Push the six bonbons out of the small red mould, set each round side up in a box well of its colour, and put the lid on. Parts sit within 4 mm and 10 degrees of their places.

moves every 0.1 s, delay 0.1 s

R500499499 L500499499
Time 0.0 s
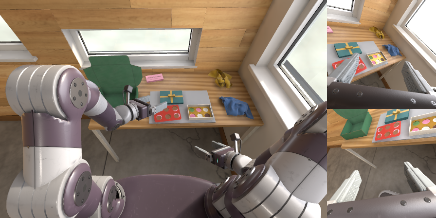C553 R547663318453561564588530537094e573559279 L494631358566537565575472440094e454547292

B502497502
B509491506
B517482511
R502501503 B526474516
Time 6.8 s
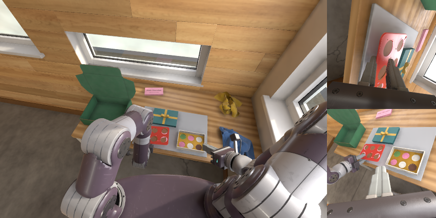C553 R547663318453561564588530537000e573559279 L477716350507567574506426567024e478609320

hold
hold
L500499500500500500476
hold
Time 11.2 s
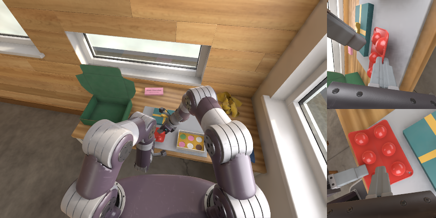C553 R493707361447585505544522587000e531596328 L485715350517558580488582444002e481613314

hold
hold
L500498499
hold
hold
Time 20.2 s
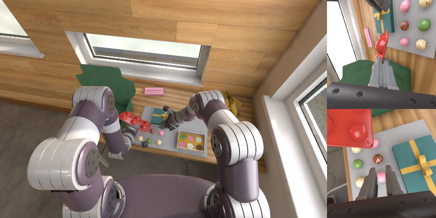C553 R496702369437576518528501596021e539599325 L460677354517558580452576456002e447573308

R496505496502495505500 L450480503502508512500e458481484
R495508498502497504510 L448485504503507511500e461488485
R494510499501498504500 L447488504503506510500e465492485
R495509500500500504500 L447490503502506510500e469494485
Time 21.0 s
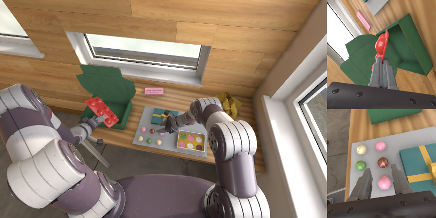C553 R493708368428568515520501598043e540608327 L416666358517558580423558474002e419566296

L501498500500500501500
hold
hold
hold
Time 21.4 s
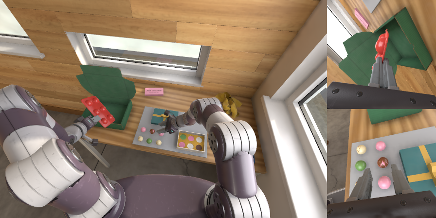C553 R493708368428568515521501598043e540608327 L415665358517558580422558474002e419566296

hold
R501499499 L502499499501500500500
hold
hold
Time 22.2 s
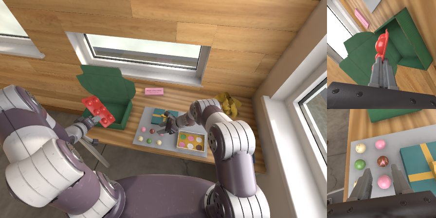C553 R493714367428568514520501598043e540613327 L416665358517558580423558475002e420566296

R501520499
R501512499
R501506498501500500485 L501499499
hold
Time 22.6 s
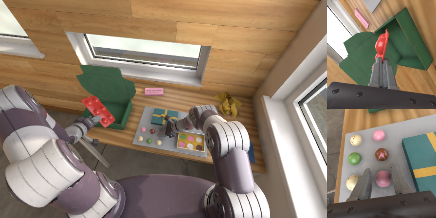C553 R493720367428568515520500598032e540619327 L416665358517558580423558475002e420566296

R500501499
hold
hold
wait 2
R502481498 L501499499504512518500
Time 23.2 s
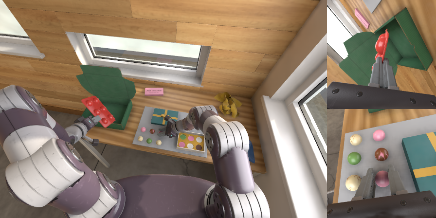C553 R493720368428568515520500598030e540619328 L416665358517557580423558475002e419566297

R507464497500500499500 L501499499507525535500
R524467494499500497500 L501498498508529541500
R542480490499500496500 L500498498508528541500
R551491488499499496500 L501498499508528541500
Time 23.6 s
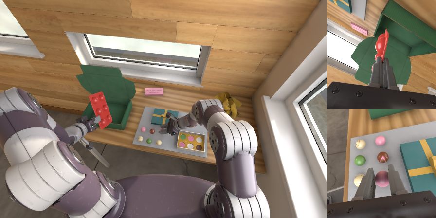C553 R501709366430570515521500598030e546605326 L416666358517558580402514511002e422567294

R554498488498499495500 L502498500509529542500
R556500488498500494500 L501499499509529542500
R556500487499500494500 L500499499508528541500
R554500486499499495500 L501499498508528541500
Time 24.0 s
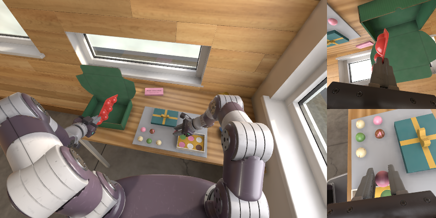C553 R527708360437576514521500598030e560601324 L415665358516558580434447552002e424568291

R551500487498500495500 L501498499509529541500
R532499492 L501498499508529541500
L500499499508527538500
L499500499505517523500
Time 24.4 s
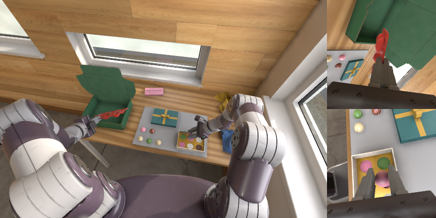C553 R541708357440579512521500598030e568599323 L415665358516558580503419558002e426570289

R500500499500500499500 L499500499502505508500
L500499499
L501498499500500500500
hold
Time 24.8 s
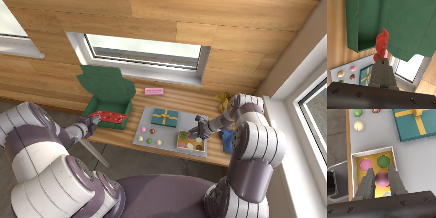C553 R541708357440579512521500598030e568599323 L415665358516558580511418556002e427570288

hold
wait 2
L500499498
hold
L500499499
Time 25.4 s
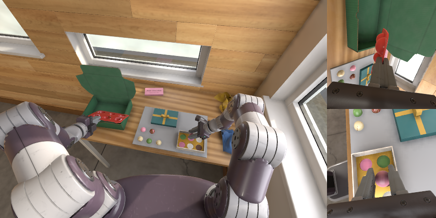C553 R541708357440579512521500598030e568599323 L415665358516558580512418557002e427570288

hold
hold
R501506501
R501513502
R501517501 L500499499
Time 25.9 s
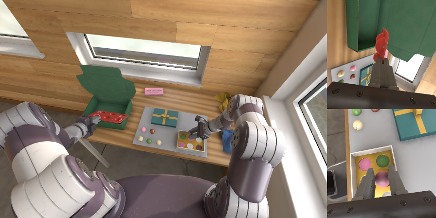C553 R541711357440579512521500598030e569602323 L415665358516558580511418557002e427570288

R501517500
R501513499
R500508499501500500503
hold
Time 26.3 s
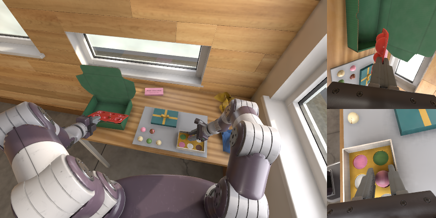C553 R541718357440579512520500598030e569608324 L415665358516558580512418557002e427570288

R500500499
hold
hold
hold
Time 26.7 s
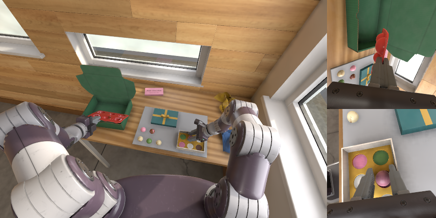C553 R541718357440579513520500598033e569608324 L415665358516558580512418557002e427570288

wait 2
R500486499
R498473499
R485474497500500501500
R469482495500499503504
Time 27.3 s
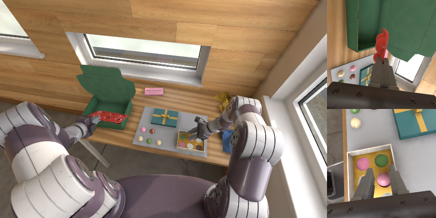C553 R538710357440579513521500598033e567601323 L415665358516558580512418557002e427570288

R457490494500499504500
R452497493501500505500
R451500493501500505500
R450500492501500505504
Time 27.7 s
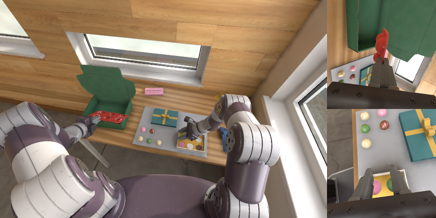C553 R518708355435575513520500598037e555599323 L415665358516558580511418557002e427570288

R450500492501500505500
R450501492501500505500
R450501493501500506500
R454500493501501505500
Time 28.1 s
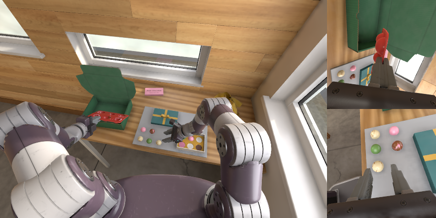C553 R496708352430570514520501598041e541603321 L415665358516558580511418557002e427570288

R472499496501501503500
R491499498501500502500
hold
hold
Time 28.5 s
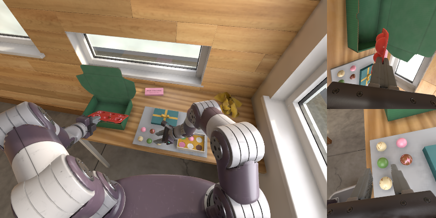C553 R489708351428568515520500598041e536604320 L415665358516558580511418557002e428570288

R501500499 L501499499
hold
R501500499
hold
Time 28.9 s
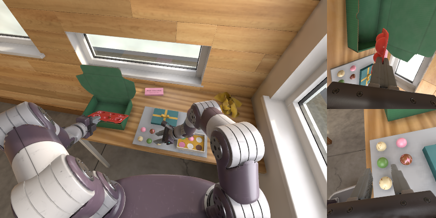C553 R489709351428568515520500598041e536604320 L415665358516558580511418557002e427570288

hold
hold
R502512499
R503524499
R503525499
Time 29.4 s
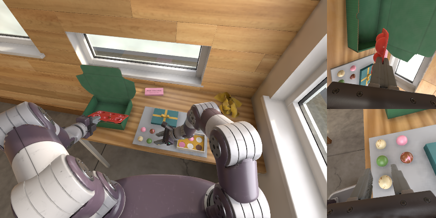C553 R489714351428568515520500598041e536609321 L415665358516558580511418557002e427570288

R502520499
R501512499
R500505499500500500487
hold
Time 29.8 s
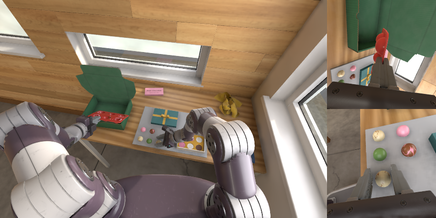C553 R490720351428568514520501598041e536616321 L415665358516558580511418557002e427570288

R501500499
hold
hold
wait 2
R502482499
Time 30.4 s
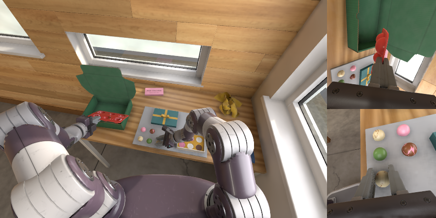C553 R490721351428568514520501598031e537616321 L415665358516558580511418557002e427570288

R505466500
R519469500500500498500
R535480501500500497500
R545490503499500497500
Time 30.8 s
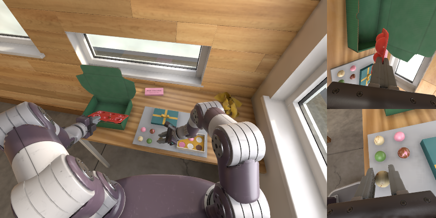C553 R498709351430570515520500598031e542603321 L415665358516558580511418556002e428570289

R550497503499500497500
R551500502499500497500
R550500502499500496500
R550500502499500496500
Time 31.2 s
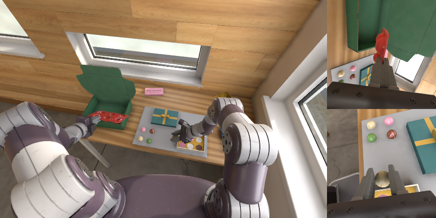C553 R519708353433573514521500598031e556601321 L415665358516558580511418557002e427570288

R550500502499500496500
R552500503499500496500
R551500503499500496500
R550500503499500496500
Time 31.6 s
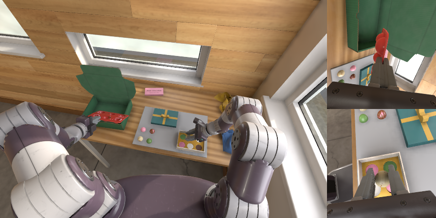C553 R541708354437577513521500598031e570600321 L415665358516558580511418557002e427570288

R547500502499500496500
R530500501
R511500500500500498500
hold
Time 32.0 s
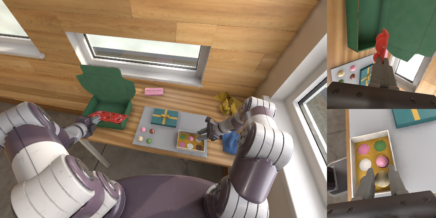C553 R554709355440579512521500598031e577601320 L415665358516558580512418557002e427570288

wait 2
R500499499
hold
R499498500
hold
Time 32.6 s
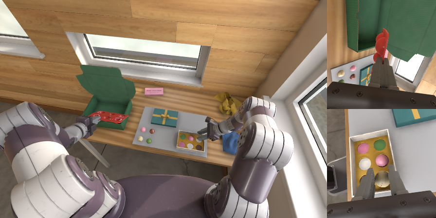C553 R554709355440579512521500598031e577601320 L415665358516558580512418557002e427570288

hold
hold
R500506499
R500513499
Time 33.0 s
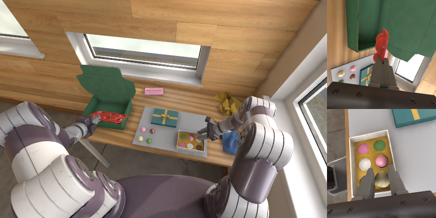C553 R554710355440579512521500598031e577602320 L415665358516558580512418557002e427570288

R500517499
R500517499
R500513499
R500507499500500500503
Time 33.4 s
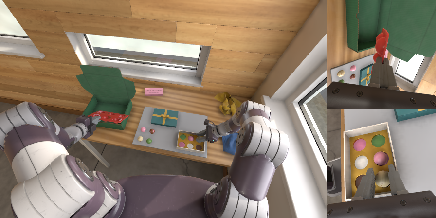C553 R554717355440579512520501598031e577608321 L415665358516558580512418557002e427570288

R500503499
hold
hold
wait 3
R500485499
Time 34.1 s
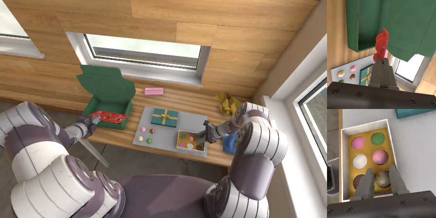C553 R554718355440579512520501598034e577609321 L415665358516558580512418557002e427570288

R498472500
R484473502501499501500
R468481506501499502503
R456490509500500503500
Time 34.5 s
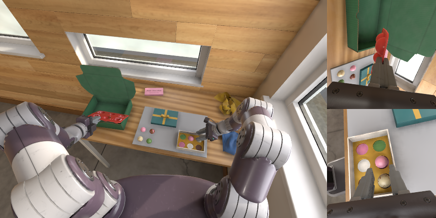C553 R549709356440579513520500598034e572600321 L415665358516558580512418557002e427570288

R451497510500500504500
R450500510501500504500
R450500510501500504500
R450500509501500504500
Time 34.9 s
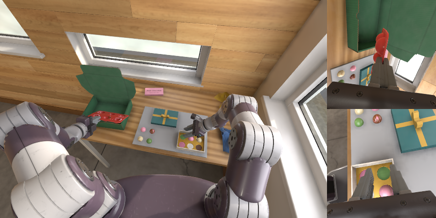C553 R528707361436576513520500598037e559601324 L415665358516558580511418557002e427570288

R450501510501501503503
R450501511501501503500
R450500510502500504500
R450500510502500504500
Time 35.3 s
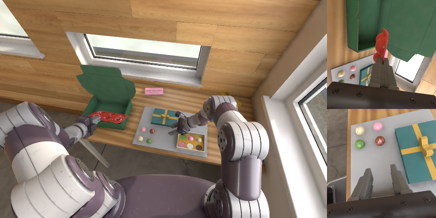C553 R505708365433573513520501598040e545605326 L415665358516558580511418557002e427570288

R451500510501500504503
R450500511501500504500
R454500510501501503500
R472500506501501502500
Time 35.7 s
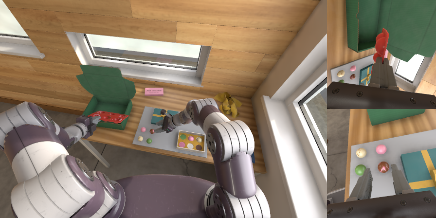C553 R483708370429569514520501598043e532610326 L415665358516558580511418557002e427570288

R491499502
hold
hold
hold
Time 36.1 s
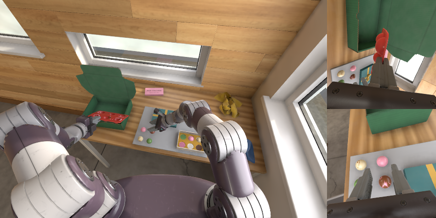C553 R479708371428568515520500598043e531611326 L415665358516558580511418557002e427570288

hold
hold
hold
R502500499
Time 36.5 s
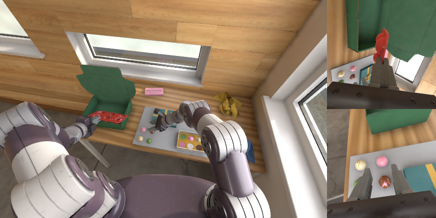C553 R479708371428568515520500598043e531611326 L415665358516558580511418557002e428570288

hold
R501499499
hold
R500506499
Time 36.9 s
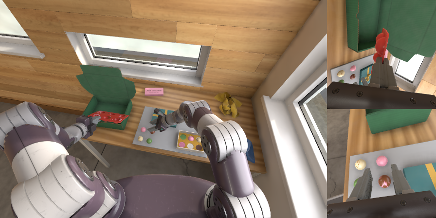C553 R479709371428568515520500598043e531611326 L415665358516558580511418557002e427570288

R500518498
R500524498
R500523499
R501516499
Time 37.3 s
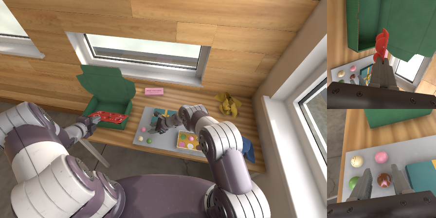C553 R478718371428568514520501598043e531621326 L415665358516558580511418557002e427570288

R501508499
R501503499501500500485
hold
hold
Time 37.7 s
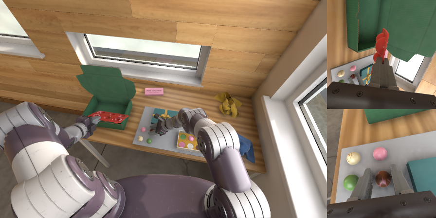C553 R478720371428568515520500598031e531623326 L415665358516558580511418557002e427570288

hold
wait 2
R502482498
R506466497
R520468492499500499500
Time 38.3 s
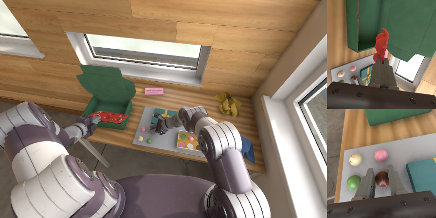C553 R481712370428568515520500598031e531616326 L415666358516558580511418557002e428570288

R535479485499500498500
R544489482499500498500
R548496480499499497500
R549499479499499497500
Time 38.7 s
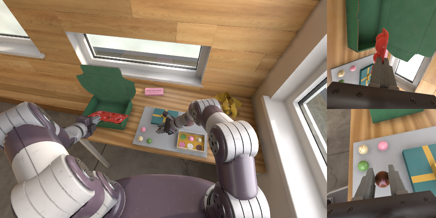C553 R497708364431571515521500598031e541605325 L415665358516558580511418556002e427570288

R548500479499500497500
R548500480499500497500
R548499480499499496500
R549499479499499496500
